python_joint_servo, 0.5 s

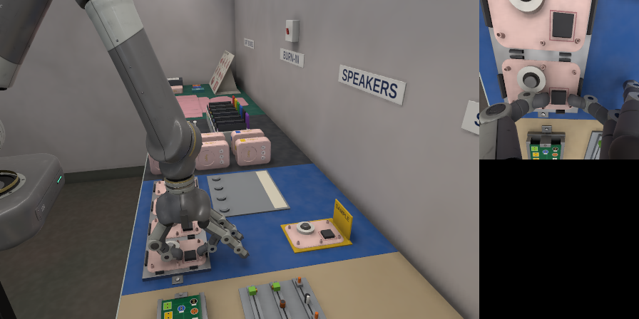R joints -14 28 -26 134 26 26 -44, 440 -68 817, 3 0 -100, 100 -5 3, 29, tips 0 -28 157, 30 117 163, 0 25 160, -30 117 163. Torso joints 731. Base. Camera 419 -644 1307, 22 89 -41, 97 -25 -2
arm.servo_j([-0.237, 0.493, -0.449, 2.333, 0.461, 0.450, -0.762])
arm.gripper.move(0.029)
arm.move_thumb(0.000, -0.028, 0.157)
arm.move_index(0.030, 0.117, 0.163)
arm.move_middle(0.000, 0.025, 0.160)
arm.move_ring(-0.030, 0.117, 0.163)
torso.move(0.731)
base.move(0.000, 0.000, 0.000)

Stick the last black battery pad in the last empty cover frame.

arm.servo_j([-0.390, 0.334, -0.617, 2.330, 0.220, 0.627, -0.635])
arm.gripper.move(0.030)
arm.move_index(0.030, 0.124, 0.158)
arm.move_ring(-0.030, 0.124, 0.158)
